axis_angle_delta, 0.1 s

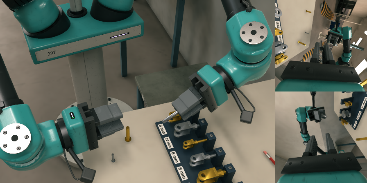R 741 -120 1009, 1 100 0, 1 0 -100, 28. L 775 26 1003, 4 -90 -42, 0 -43 91, 13. Camera 1130 -248 1497, -64 30 -71, 42 91 0

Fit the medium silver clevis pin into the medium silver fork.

right position: 0.0 -1.4 0.0
left position: 1.4 0.1 -0.3; rotation: 1.00 -0.04 0.05 9.2; gripper: 0.8
